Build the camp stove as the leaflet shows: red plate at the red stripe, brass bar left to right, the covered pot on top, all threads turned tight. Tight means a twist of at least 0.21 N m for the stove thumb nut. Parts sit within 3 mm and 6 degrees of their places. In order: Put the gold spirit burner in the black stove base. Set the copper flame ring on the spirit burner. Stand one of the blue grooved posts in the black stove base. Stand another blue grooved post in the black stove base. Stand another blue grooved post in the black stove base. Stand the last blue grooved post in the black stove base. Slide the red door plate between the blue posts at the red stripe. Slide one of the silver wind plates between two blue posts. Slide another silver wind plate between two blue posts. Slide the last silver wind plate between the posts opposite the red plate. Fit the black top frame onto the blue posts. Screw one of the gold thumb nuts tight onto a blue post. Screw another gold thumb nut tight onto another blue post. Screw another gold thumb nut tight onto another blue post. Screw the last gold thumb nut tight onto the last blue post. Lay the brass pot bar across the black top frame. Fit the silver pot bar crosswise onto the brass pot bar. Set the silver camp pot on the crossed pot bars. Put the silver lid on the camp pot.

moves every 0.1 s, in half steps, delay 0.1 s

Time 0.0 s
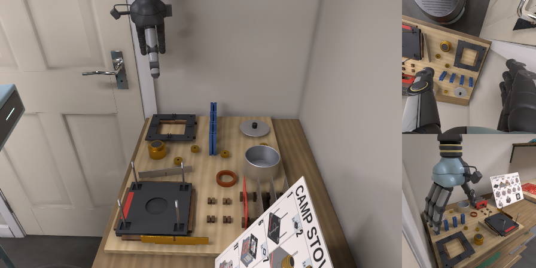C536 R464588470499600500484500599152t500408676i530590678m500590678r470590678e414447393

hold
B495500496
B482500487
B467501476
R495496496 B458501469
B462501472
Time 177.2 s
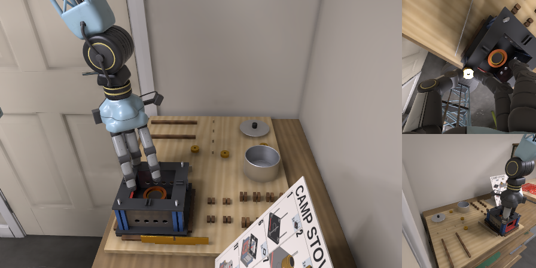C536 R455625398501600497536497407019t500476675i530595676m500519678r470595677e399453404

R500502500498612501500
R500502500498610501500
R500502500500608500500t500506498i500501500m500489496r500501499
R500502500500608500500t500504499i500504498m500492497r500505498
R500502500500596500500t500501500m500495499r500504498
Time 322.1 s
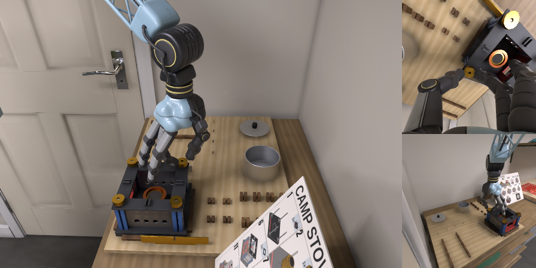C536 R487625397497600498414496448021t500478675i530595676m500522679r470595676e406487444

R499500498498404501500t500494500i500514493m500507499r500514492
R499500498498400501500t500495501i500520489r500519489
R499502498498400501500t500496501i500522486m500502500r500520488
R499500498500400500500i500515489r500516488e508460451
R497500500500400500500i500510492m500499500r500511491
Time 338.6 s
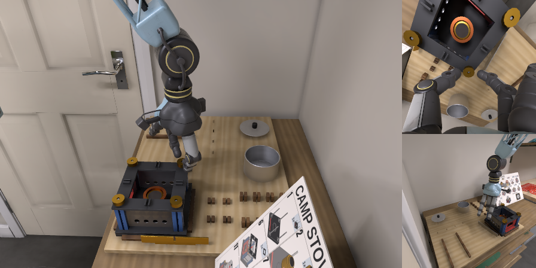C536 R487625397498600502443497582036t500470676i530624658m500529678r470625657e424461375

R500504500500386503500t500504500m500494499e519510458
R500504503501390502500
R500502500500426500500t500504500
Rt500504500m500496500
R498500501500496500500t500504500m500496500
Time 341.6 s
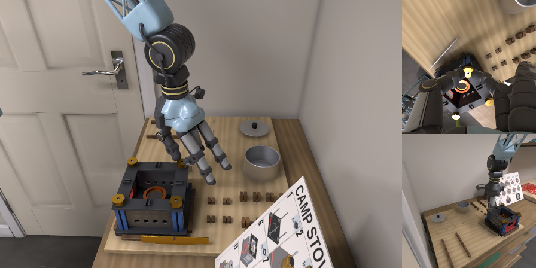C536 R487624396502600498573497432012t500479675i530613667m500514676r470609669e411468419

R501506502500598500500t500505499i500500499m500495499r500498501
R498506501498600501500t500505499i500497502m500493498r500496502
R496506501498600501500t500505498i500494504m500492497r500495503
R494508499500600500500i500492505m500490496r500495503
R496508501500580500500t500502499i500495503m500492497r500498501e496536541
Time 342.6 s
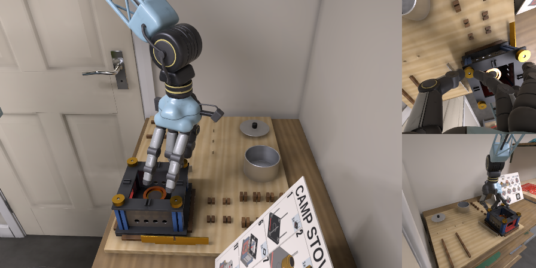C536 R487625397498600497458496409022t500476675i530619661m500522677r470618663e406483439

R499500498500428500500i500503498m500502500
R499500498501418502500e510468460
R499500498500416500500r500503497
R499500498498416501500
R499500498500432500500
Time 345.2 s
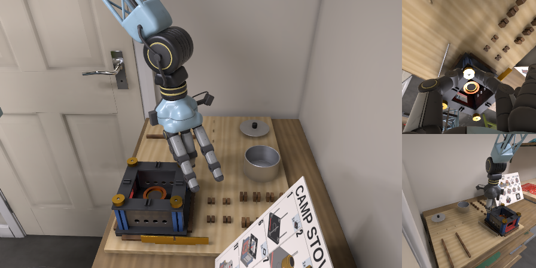C536 R486626397503600494550493414023t500476677i530625657m500522679r470621660e408472427

Rt500526488i500493506m500464481r500497503
R500500500500502500500t500528487i500493506m500460479r500494504
R500498500500514500500t500528487i500492506m500460478r500494504
R500498500500526500500i500492506r500493505e492516526
R500498500500532500500i500492506r500492505
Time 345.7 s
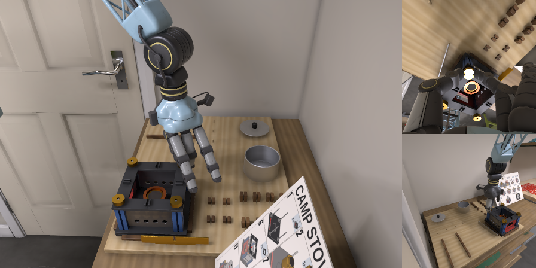C536 R486627397503600494547493412019t500478675i530616664m500520677r470613666e408473428

R500498500500534500500i500492505r500492505
R502498499500536500500i500492505r500493504
R502498499500536500500r500493504
R502498499500534500500i500494503r500494503
R500498500500534500500
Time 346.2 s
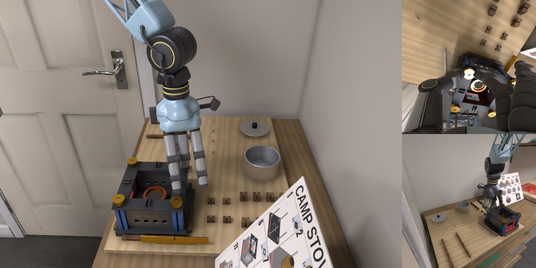C536 R486627397501600493522493403019t500478675i530605671m500520677r470604672e407478434

R500498500500536500500i500496502r500497501
R500498500500534500500i500496502r500497501
R500498500500526500500i500496502r500496501
R500498500500518500500
R500498500500514500500
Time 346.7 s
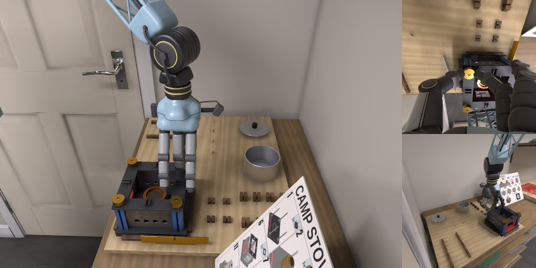C536 R486627397498600492494492401019t500478675i530598675m500520677r470596675e407481438

R500500500500498500500
hold
Ri500498500
hold
hold
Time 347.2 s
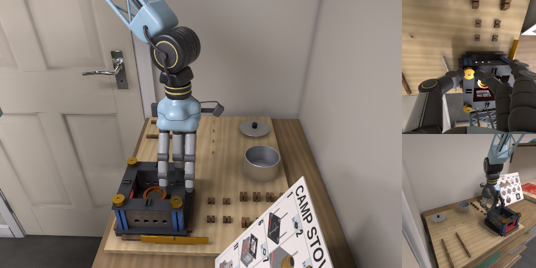C536 R487627397498600492491492401019t500478675i530595676m500520677r470594676e407481438

R500500500500512500500
R500500500500524500500
R500498500500528500500
R500498500500526500500
R500500500500518500500
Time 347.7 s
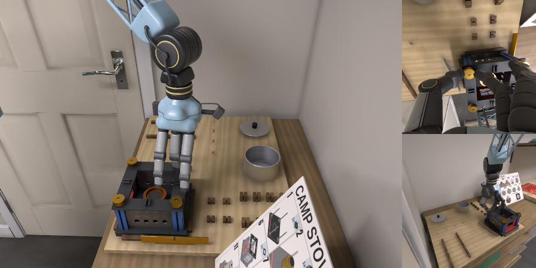C536 R487627397497600492479492402019t500478675i530595676m500521677r470594676e407483439

hold
hold
R500500500502510499500
R500500500502516499500
hold
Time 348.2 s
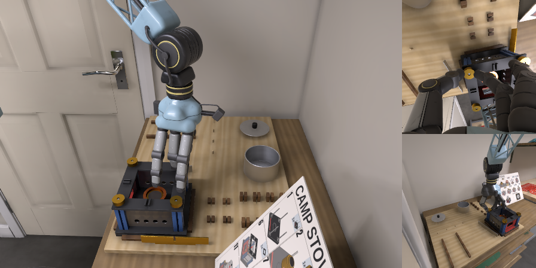C536 R487627397497600493470492405019t500478675i530595676m500521677r470594676e407484440

R500500500500506500500
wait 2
Rt500514495m500478492
Rt500499500m500499500
Rm500499500
Rm500500499
Rt500500499
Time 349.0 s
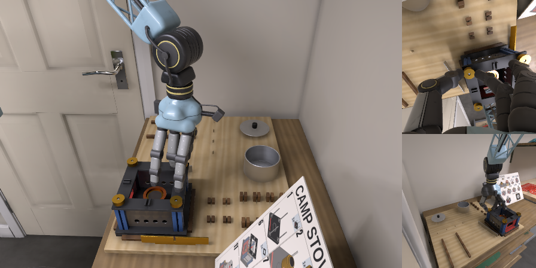C536 R487627397497600493467492406023t500476676i530595676m500523678r470594676e407484441

Rt500499500i500502499m500500499r500502499
Rt500495500i500504498m500503500r500504498
Rt500491500i500516492m500508500r500514493
Ri500520489r500522488
Rt500495500i500516490m500504500r500520488
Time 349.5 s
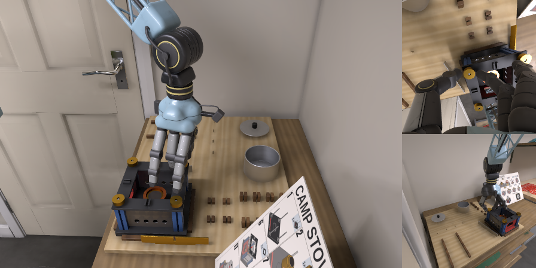C536 R487627397497600493466492406035t500470676i530605671m500528678r470604672e407484441

Ri500514490r500514489
Ri500510492r500508493
Rr500506495
Ri500502498
Ri500504496
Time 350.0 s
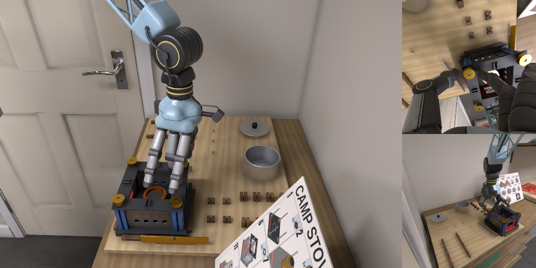C536 R487627397497600493466492406040t500467676i530621660m500531678r470624657e407484441

hold
R499494498
R499488498
R500478500i500505496
R500468500e484490502
R500468500i500503497e484490502
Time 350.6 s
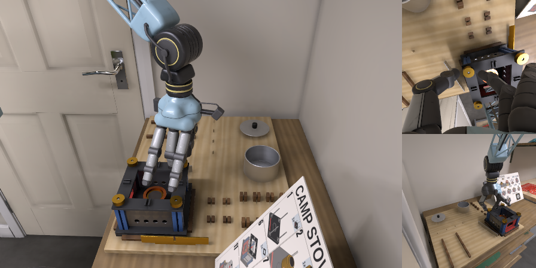C536 R486624397497600493466492406040t500467676i530622659m500531678r470624657e406483440

Re493494500
R500496500
hold
hold
Rt500497501i500498502m500503501r500499501
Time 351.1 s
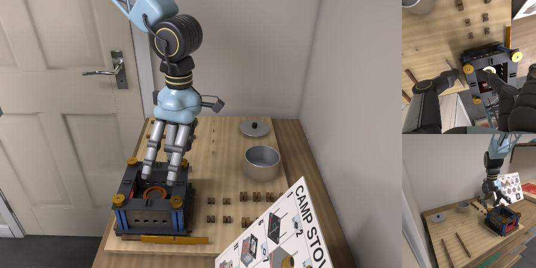C536 R486620397497600493466492406040t500467676i530625656m500531678r470624657e404481441

Rt500484505i500490508m500517504r500491507
Rt500461506i500478516m500535505r500479515
Rt500447500i500471518m500550500r500476516
Rt500455495i500475513r500476513
Rt500472493i500485507m500523495
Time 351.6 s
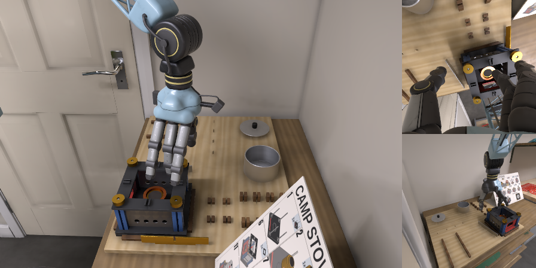C536 R486620397497600493466492406125t500426681i530600674m500574682r470603673e404481441

Rt500488496m500511497
Rm500506498r500497501
hold
R502498486500498500500t500503499i500496500m500497499r500496500
R507498460500494500500t500507500i500493500m500493500r500493500
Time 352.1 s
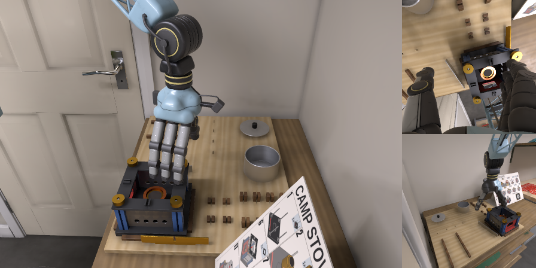C536 R486620397497600493466492406152t500407676i530590678m500590678r470591678e404481441

R511496429500488500500t500509500i500490500m500490500r500490500
R516496405500482500500t500510500i500490500m500490500r500490500
R517494394500480500500t500509500i500490500m500490500r500490500e546486445
R518494388499480498500t500508500i500490500m500490500r500490500
R516502389497480500500t500507499i500490500m500490500r500490500
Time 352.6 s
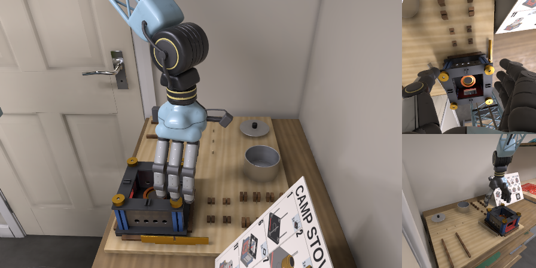C536 R490619376498600493479492403129t500421677i530574678m500574678r470575678e412478431

R516516392497480500500t500506499i500489500m500489500r500489500
R515542413499484498500t500507499i500489500m500489500r500489500
R508574448499490498500t500508500i500489500m500489500r500489500e561536468
R503586478t500509500i500489500m500489500r500489500e554548489
R502574496t500509500i500489500m500489500r500489500e540542497
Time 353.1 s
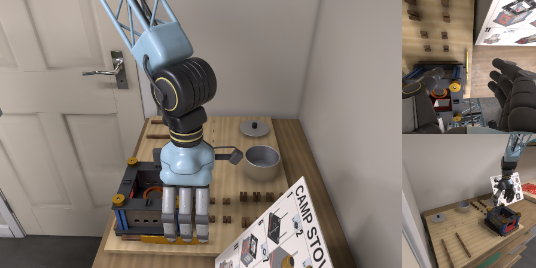C536 R493630355499600492493492401102t500432676i530558678m500557678r470558678e426480416

R500546500t500510500i500488500m500488500r500488500e523526497
Rt500510500i500488500m500488500r500488500
Rt500510500i500488500m500488500r500488500
Rt500510500i500489500m500489500r500489500
R500500500t500510500i500489500m500489500r500489500
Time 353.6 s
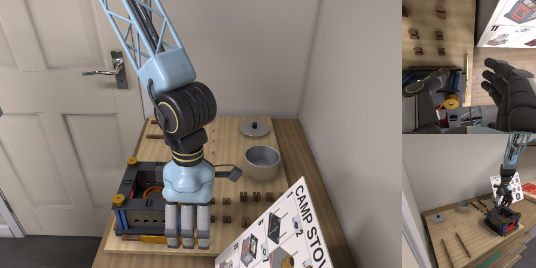C536 R493638355499600491492491401074t500444676i530542678m500542678r470542678e432486416

Rt500511500i500489500m500489500r500489500
Rt500511500i500488500m500488500r500488500
Rt500512500i500488500m500488500r500488500
Rt500512500i500494500m500494500r500489500
Rt500512500i500494500m500494500r500495500
